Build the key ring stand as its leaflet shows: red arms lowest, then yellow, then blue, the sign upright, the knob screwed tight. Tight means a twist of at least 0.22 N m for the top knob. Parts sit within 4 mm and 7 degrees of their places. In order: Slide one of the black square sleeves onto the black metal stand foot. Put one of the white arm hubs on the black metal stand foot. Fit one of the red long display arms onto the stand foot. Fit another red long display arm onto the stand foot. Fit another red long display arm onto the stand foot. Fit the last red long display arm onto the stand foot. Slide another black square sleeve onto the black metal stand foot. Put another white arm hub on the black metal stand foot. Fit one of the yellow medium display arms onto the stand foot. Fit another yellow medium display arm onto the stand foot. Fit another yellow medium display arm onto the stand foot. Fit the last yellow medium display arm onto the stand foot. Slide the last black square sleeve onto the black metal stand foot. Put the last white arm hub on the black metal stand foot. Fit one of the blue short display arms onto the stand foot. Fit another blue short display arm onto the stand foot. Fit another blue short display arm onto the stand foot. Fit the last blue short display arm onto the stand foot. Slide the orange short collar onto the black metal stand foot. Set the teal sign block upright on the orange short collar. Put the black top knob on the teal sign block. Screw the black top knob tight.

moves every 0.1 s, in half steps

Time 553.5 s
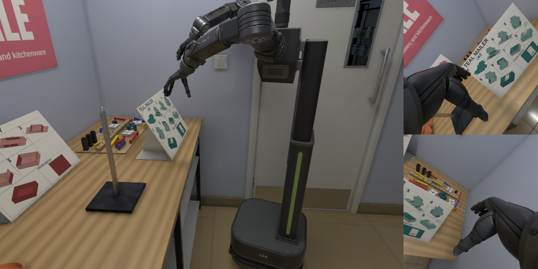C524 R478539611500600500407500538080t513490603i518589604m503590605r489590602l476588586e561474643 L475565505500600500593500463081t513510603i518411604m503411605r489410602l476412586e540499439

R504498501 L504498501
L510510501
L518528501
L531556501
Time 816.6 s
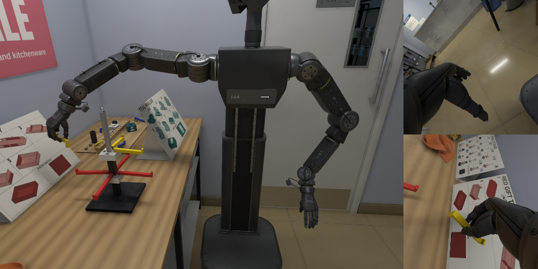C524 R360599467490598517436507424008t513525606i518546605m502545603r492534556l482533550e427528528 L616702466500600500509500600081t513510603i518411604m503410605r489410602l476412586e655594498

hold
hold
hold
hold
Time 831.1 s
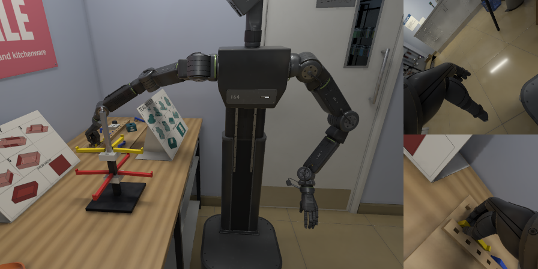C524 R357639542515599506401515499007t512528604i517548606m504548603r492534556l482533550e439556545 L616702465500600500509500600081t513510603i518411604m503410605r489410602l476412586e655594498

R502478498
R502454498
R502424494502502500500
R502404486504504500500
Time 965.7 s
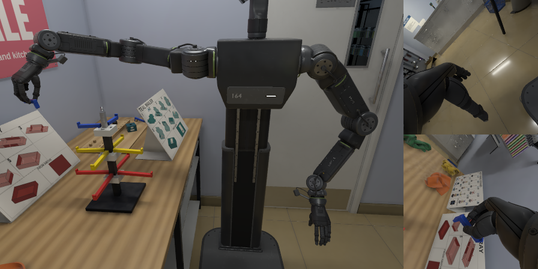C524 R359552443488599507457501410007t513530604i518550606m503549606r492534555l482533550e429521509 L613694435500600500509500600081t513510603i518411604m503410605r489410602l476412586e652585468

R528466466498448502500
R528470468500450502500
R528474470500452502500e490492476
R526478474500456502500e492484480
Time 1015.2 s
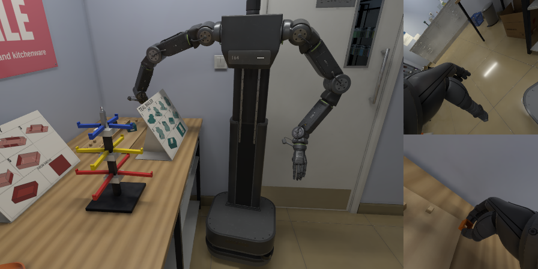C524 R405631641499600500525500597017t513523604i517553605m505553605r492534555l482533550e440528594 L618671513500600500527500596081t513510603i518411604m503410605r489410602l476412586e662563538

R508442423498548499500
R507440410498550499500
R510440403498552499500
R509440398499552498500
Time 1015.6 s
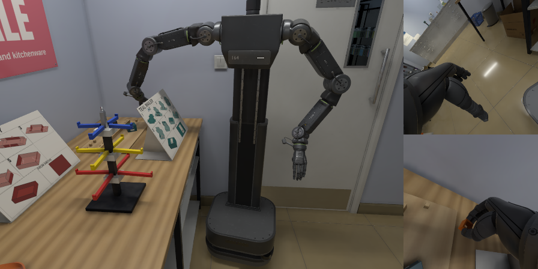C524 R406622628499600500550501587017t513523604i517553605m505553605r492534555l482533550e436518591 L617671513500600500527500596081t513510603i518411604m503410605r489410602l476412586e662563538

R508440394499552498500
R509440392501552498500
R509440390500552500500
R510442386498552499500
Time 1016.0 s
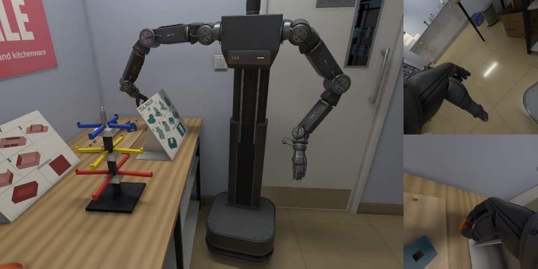C524 R407613612499600501572501569017t513523604i517553605m505553605r492534555l482533550e435509589 L617671513500600500527500596081t513510603i518411604m503410605r489410602l476412586e662563538

R510442386498552499500
R511442384498552499500
R509442384498552499500
R509444382498552499500
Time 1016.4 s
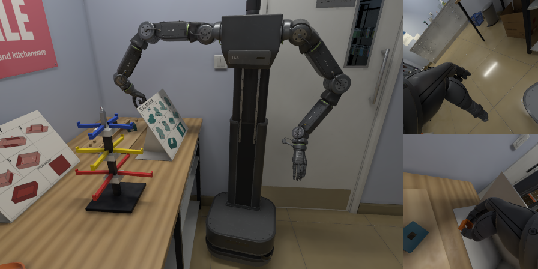C524 R408604593498600501589501546017t513523604i517553605m505553605r492534555l482533550e434503587 L617671513500600500527500596081t513510603i518411604m503410605r489410602l476412586e662563538

R509444382498552499500
R509444382498552499500
R509446384498550499500
R510450388498548499500
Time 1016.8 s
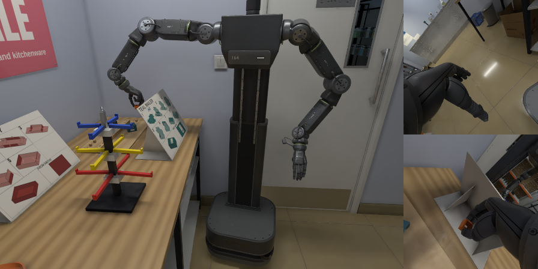C524 R408596575498600501598502520017t513523604i517553605m505553605r492534555l482533550e434499587 L617671513500600500527500596081t513510603i518411604m503410605r489410602l476412586e662563538

R510456401498544499500
R508462417498536499500
R506474443498526499500
hold
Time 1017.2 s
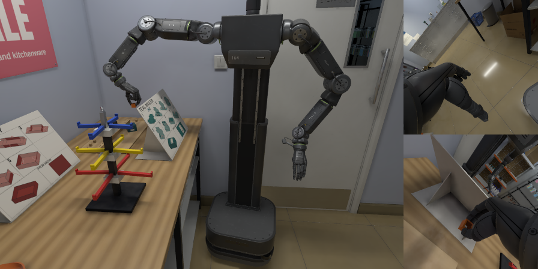C524 R409590561498600501600502499017t513523604i517553605m505553605r492534555l482533550e434498586 L617671513500600500527500596081t513510603i518411604m503410605r489410602l476412586e662563538

hold
R501496496
hold
hold
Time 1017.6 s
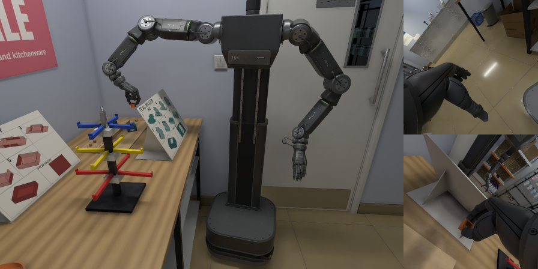C524 R409589559498600501600502496017t513523604i517553605m505553605r492534555l482533550e434498586 L617671513500600500527500596081t513510603i518411604m503410605r489410602l476412586e662563538

R505488476500510500500
R506478450500520500500
R509466419500534500500
R508458400500542500500
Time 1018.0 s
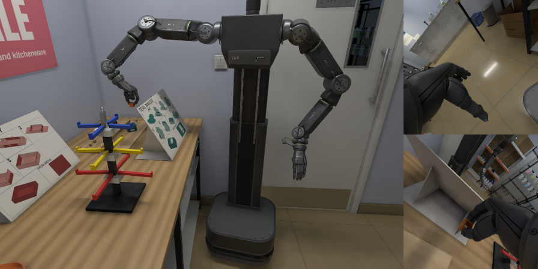C524 R410586551498600501599502484017t513523604i517553605m505553605r492534555l482533550e434498586 L617671513500600500527500596081t513510603i518411604m503410605r489410602l476412586e662563538

R510452388500546500500
R511450384500550500500
R512450381498550501500
R511450378498552501500
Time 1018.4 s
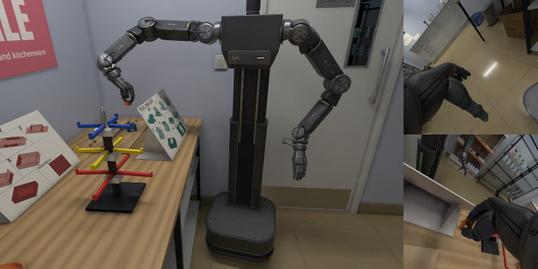C524 R411578532498600502591502459017t513523604i517553605m505553605r492534555l482533550e434499585 L617671513500600500527500596081t513510603i518411604m503410605r489410602l476412586e662563538

R511448378498552501500
R511450378498552499500
R511450376498552501500
R509452376498552501500
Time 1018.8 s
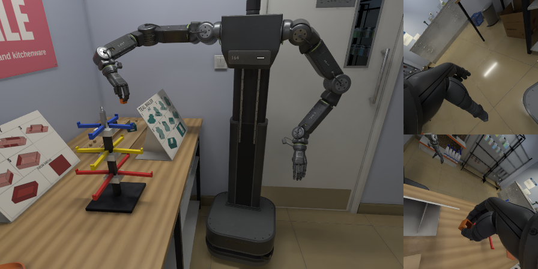C524 R412571513498600503576503435017t513523604i517553605m505553605r492534555l482533550e433506583 L617671513500600500527500596081t513510603i518411604m503410605r489410602l476412586e662563538

R510450374498552501500e499574460
R510450374498552501500
R510450372498552501500
R511452370498552501500
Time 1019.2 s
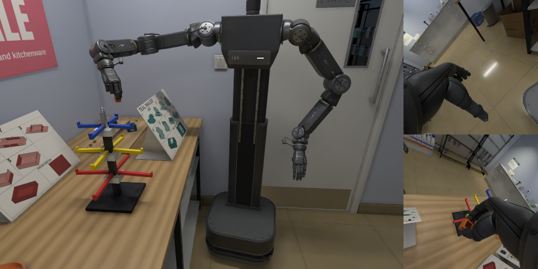C524 R412563493499600503555503416017t513523604i517553605m505553605r492534555l482533550e433518576 L617671513500600500527500596081t513510603i518411604m503410605r489410602l476412586e662563538

R511452368498552501500
R513450368497550503500e509522405
R511450368497550503500e513512398
R511450368497550503500e519504393
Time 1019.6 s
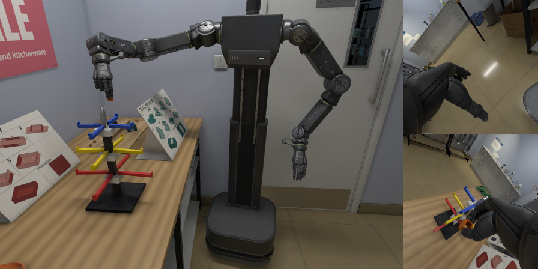C524 R413556472500600503529503404017t513523604i517553605m505553605r492534555l482533550e434523561 L617671513500600500527500596081t513510603i518411604m503410605r489410602l476412586e662563538

R513450370499550504500e525496386
R512450372499548504500
R513454385499542504500
R510460401499536504500
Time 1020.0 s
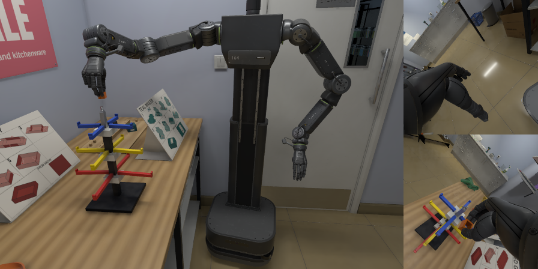C524 R414549452500600503505503400017t513523604i517553605m505553605r492534555l482533550e438522543 L618671513500600500527500596081t513510603i518411604m503410605r489410602l476412586e662563538

R510468422499528504500
R507476442499522504500
R506484464
hold
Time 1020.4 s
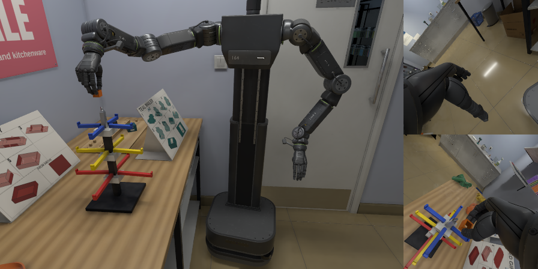C524 R415545443499600503493503400017t513523604i517553605m505553605r492534555l482533550e443519532 L618671513500600500527500596081t513510603i518411604m503410605r489410602l476412586e662563538

R502496494
hold
hold
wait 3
R503498505
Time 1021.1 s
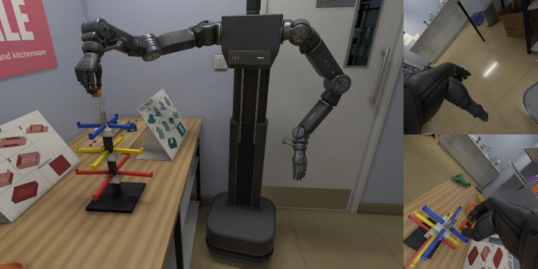C524 R415545442499600503493502400017t513523604i517553605m505553605r492534555l482533550e443518531 L618671513500600500527500596081t513510603i518411604m503410605r489410602l476412586e662563538

hold
hold
hold
hold
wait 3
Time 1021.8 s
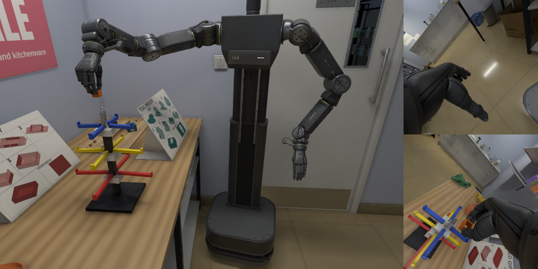C524 R415545443499600503493502400017t513523604i517553605m505553605r492534555l482533550e443519531 L618671513500600500527500596081t513510603i518411604m503410605r489410602l476412586e662563538

R510508495
R517518484501500498500
R524530476501498498500
R526536476
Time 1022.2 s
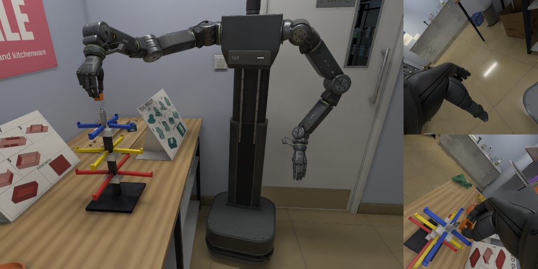C524 R417549440500600503493503400017t513523604i517553605m505553605r492534555l482533550e444519530 L618671513500600500527500596081t513510603i518411604m503410605r489410602l476412586e662563538

R520542483
R511546491
R505548497
R501544502
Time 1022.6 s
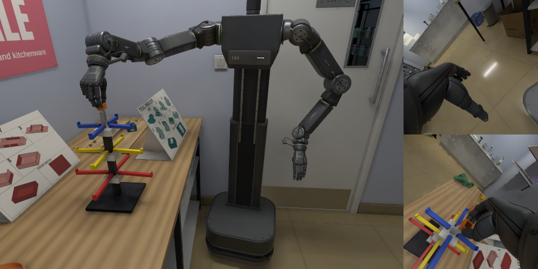C524 R419556438500600503494503400017t513523604i517553605m505553605r492534555l482533550e446522528 L618671513500600500527500596081t513510603i518411604m503410605r489410602l476412586e662563538

R501530502
R501516502
Rt498503500i501499501m498500501
Rt498505500m497500501
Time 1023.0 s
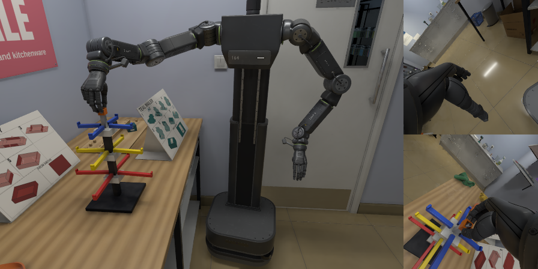C524 R419559438500600503493503400019t513523605i518555606m504555606r492534555l482533550e446524528 L618671513500600500527500596081t513510603i518411604m503410605r489410602l476412586e662563538

Rt498506500i502498501m496499501
Rt499509499i501496500m498497500
R501500502t500510498i500494499m500495499
R501514502t501510497i498493498m503493497
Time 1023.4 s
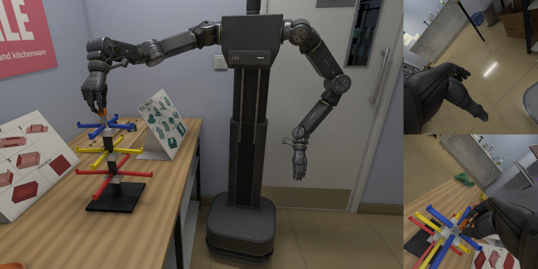C524 R419559438500600503493503400018t512524606i519555607m501555607r492534555l482533550e446524528 L618671513500600500527500596081t513510603i518411604m503410605r489410602l476412586e662563538

R501530502
R501540502
R501544502t499502499i500499499m501499499
R503540503t499503498i500500498m501499498
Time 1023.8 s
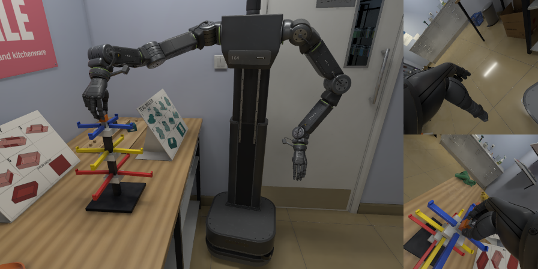C524 R419566438500600503494503400019t512523605i518555606m503554606r492534555l482533550e447526528 L618671513500600500527500596081t513510603i518411604m503410605r489410602l476412586e662563538

R503532503t500505497i500501499m501498498
R501520502t500508497i500499498m501497498
Rt501509497i500496499m501495498
Rt501510498i500494499m500494499
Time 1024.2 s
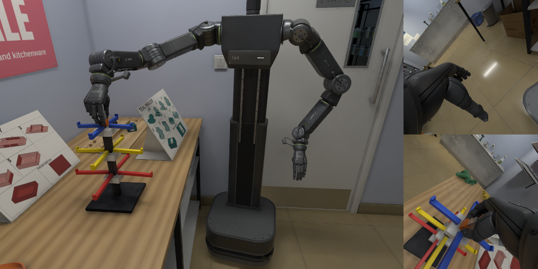C524 R419569438500600503493503400018t512524604i518555605m504555605r492534555l482533550e447528528 L618671513500600500527500596081t513510603i518411604m503410605r489410602l476412586e662563538

hold
hold
hold
Rt500501500i500498500m500499500
Ri500499500
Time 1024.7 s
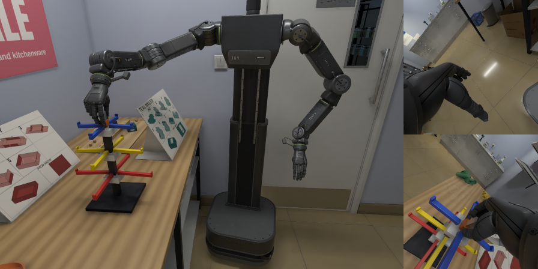C524 R419569438500600503494503400019t512523604i518555605m504555606r492534555l482533550e447528528 L618671513500600500527500596081t513510603i518411604m503410605r489410602l476412586e662563538

Rt500500499i500501500m500501500
Rt500499500i500501500m500501500
Rt500499500i500502500m500502500
Rt500498500i500503500m500503500
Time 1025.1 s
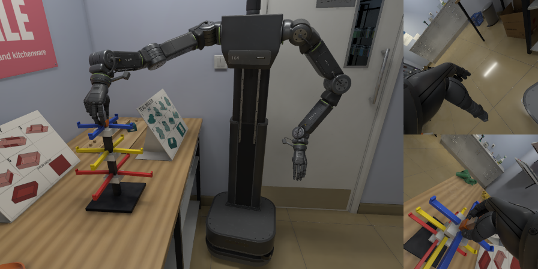C524 R419569438500600503493503400022t512522604i518557606m504556606r492534555l482533550e447528528 L618671513500600500527500596081t513510603i518411604m503410605r489410602l476412586e662563538

Rt500495500i500505500m500506500
Ri501504500m501505500
Rm501504499
Ri501502500
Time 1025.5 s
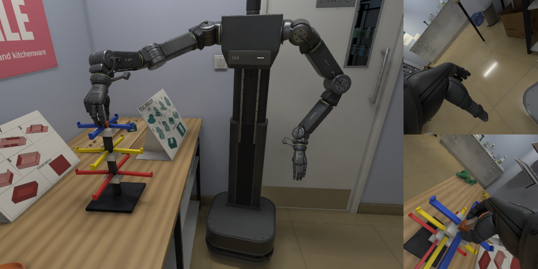C524 R419569438500600503493503400031t512517604i519561606m505562605r492534555l482533550e447528528 L618671513500600500527500596081t513510603i518411604m503410605r489410602l476412586e662563538

Ri501501500
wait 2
Rm501500500
R501494502
R501476502
R502454501
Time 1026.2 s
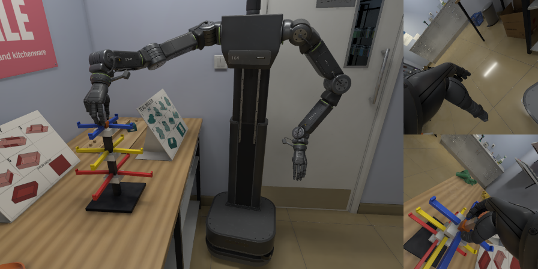C524 R419568438500600503494503400032t512517604i520562606m506563605r492534555l482533550e447528528 L618671513500600500527500596081t513510603i518411604m503410605r489410602l476412586e662563538

R502442501
R502444501
R501460502
hold
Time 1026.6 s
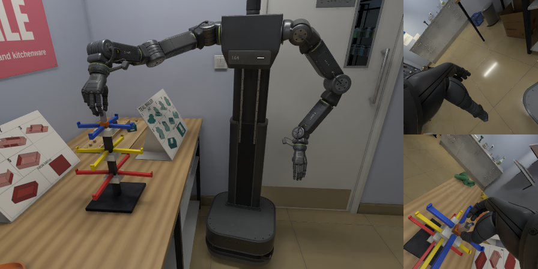C524 R419560438500600503493503400032t512517604i520562606m506563605r492534555l482533550e446524528 L618671513500600500527500596081t513510603i518411604m503410605r489410602l476412586e662563538

hold
hold
hold
R502480515499496502500t501497500i500503499m500502500
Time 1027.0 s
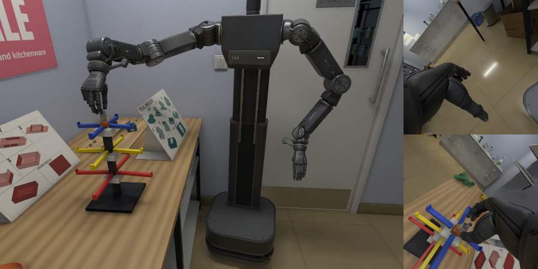C524 R419559438500600503494503400033t512517604i520562606m506563605r492534555l482533550e446524528 L618671513500600500527500596081t513510603i518411604m503410605r489410602l476412586e662563538

R499460531498492506500t501491500i500508499m500508500
R496438557497486512500t500486500i500514500m500513500
R495428580496480515500t500484500i500516500m500516500
R496426605497472518500
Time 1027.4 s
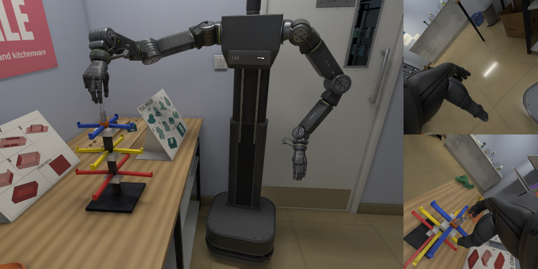C524 R418550446493600501501501400063t512502604i520578605m506577605r492534555l482533550e441523536 L618671513500600500527500596081t513510603i518411604m503410605r489410602l476412586e662563538

R500434623499464518500i500505500
R501450634501456517500
R504468637503452518500t500499500
R505484635506450516500
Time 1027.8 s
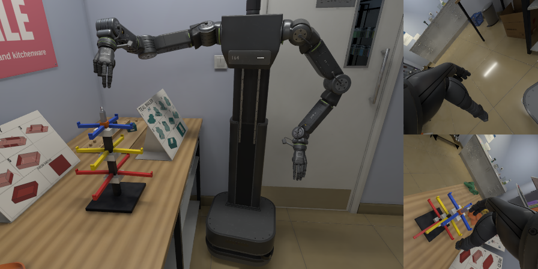C524 R418543467482598498524502403070t513498604i520580605m506581605r492534555l482533550e434520556 L618671513500600500527500596081t513510603i518411604m503410605r489410602l476412586e662563538

R503494632508450515500
R504504628511450512500
R503512626512450510500
R502520621512450510500
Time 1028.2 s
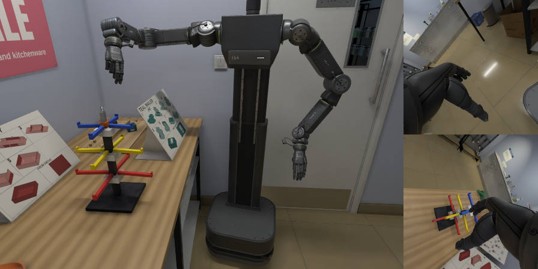C524 R418544487475597497549509413070t513498604i520580605m506581605r492534555l482533550e432511576 L618671513500600500527500596081t513510603i518411604m503410605r489410602l476412586e662563538

R501524617512450510500
R500528615512450508500
R499530612514450508500
R496534607514452508500e520442552
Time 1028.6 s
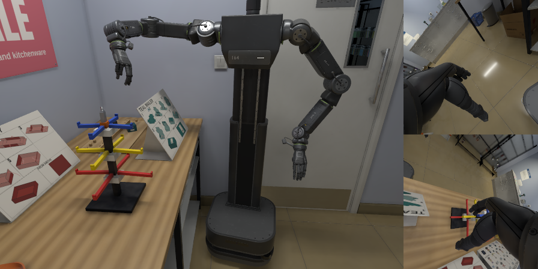C524 R418548505471596496570518431070t513498604i520580605m506581605r492534555l482533550e435498589 L618671513500600500527500596081t513510603i518411604m503410605r489410602l476412586e662563538

R494536605515452506500e520456545
R493538602515452506500e518468539
R492540600515450504500
R492542598515450504500
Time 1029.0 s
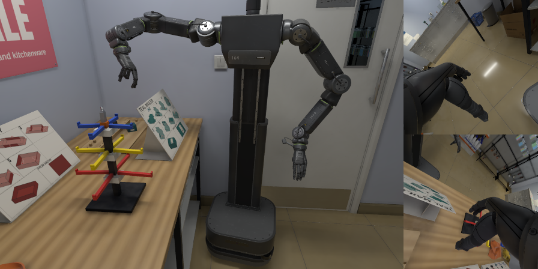C524 R417555520468595495585526453070t513498604i520580605m506581605r492534555l482533550e438491596 L618671513500600500527500596081t513510603i518411604m503410605r489410602l476412586e662563538

R490542597517450505500
R489544595517452505500
R488544590517452505500
R487544588517452505500
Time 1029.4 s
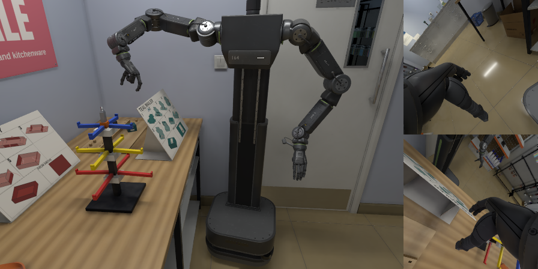C524 R415562535467594494593531480070t513498604i520580605m506581605r492534555l482533550e440488599 L618671513500600500527500596081t513510603i518411604m503410605r489410602l476412586e662563538

R486544585517450505500
R485542581517452505500
R484540575515454504500
R487536565514460502500
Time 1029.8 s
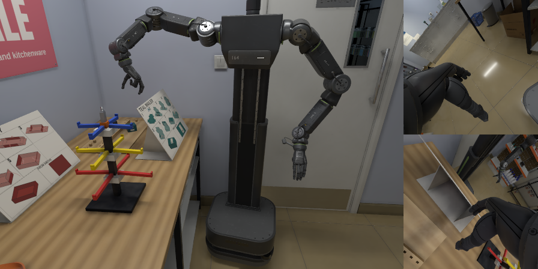C524 R412569548466594494594534508070t513498604i520580605m506581605r492534555l482533550e441487600 L618671513500600500527500596081t513510603i518411604m503410605r489410602l476412586e662563538

R489530553512466501500
R494518536
R498510520506488502500
hold
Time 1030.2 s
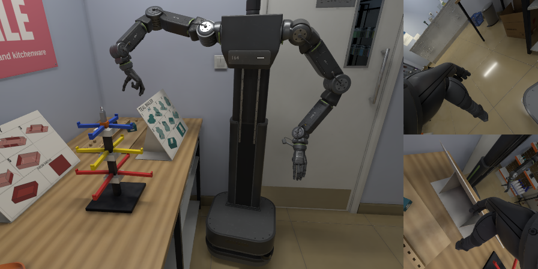C524 R411572554467594494592534520070t513498604i520580605m506581605r492534555l482533550e441486600 L617671513500600500527500596081t513510603i518411604m503410605r489410602l476412586e662563538

R501500502
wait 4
R502498499
hold
hold
hold
R498508514504490501500
